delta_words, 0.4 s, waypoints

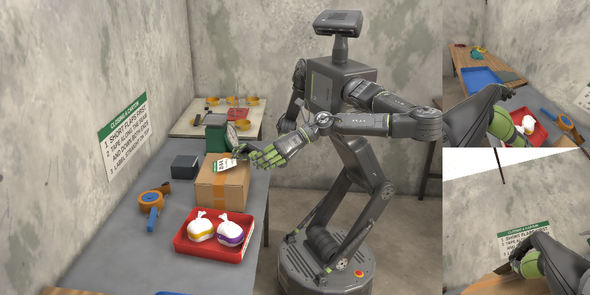R 22 779 1441, -84 19 -52, -49 -69 54, 0, tips 15 44 123, 23 51 125, 5 57 125, -10 43 56, -22 41 51. L 111 595 1122, -69 61 39, 55 8 83, 96, tips 15 13 123, 22 -106 124, 4 -106 125, -13 -107 122, -28 -105 102. Base. Camera 959, -2 45 89, 100 5 0

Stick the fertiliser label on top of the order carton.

R right 4 down 19 tipright 1t502505499i499495498m500498499r500500500l500500500 L right 0t500500499i500500500m500500501r500501500l500500500 B500500500
